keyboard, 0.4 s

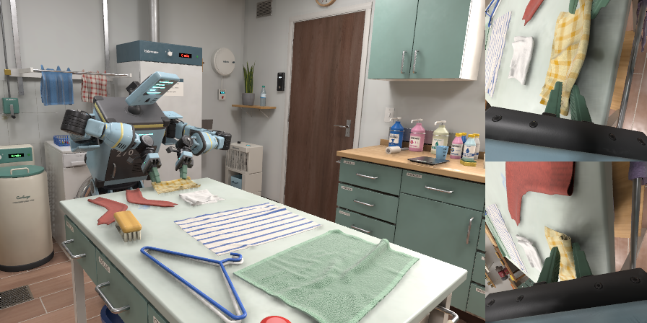R -373 409 1516, 41 73 -55, -48 68 56, 22. L -268 410 1602, 10 67 -73, -46 68 57, 15. Base. Camera 1300, 1 20 98, 100 -3 0

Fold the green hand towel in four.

R> a4 r10 w6 L> a1 r9 w8 z7
